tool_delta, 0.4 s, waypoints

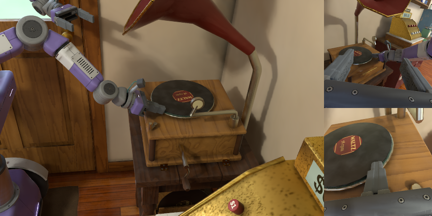R 35 747 989, 88 44 21, 23 0 -97, 0. L -285 521 1223, 80 7 -60, -60 3 -80, 94. Camera 772, 3 60 80, 100 -5 0

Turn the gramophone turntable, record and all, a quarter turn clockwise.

R491446486500499501500 L499499500500500500500
